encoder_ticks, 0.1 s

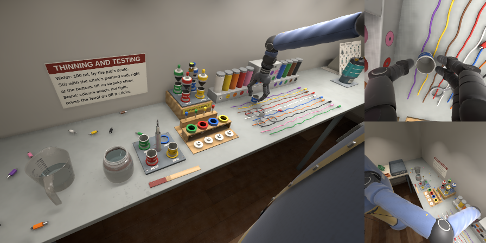R joints 96 65 -126 68 -61 12 -92, 719 -809 59, 0 -1 -100, -99 -13 0, 53, tips 0 -39 176, 15 37 178, -15 37 178. Torso joints 825. Base. Camera 154 286 695, 60 -49 -63, -58 -81 7
3135,2792,610,2825,1356,2189,1005,53,0,-39,176,15,37,178,-15,37,178,825,0,0,2048

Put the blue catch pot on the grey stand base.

3108,2795,643,2820,1352,2178,998,53,0,-38,176,15,37,177,-15,37,178,826,0,0,2048
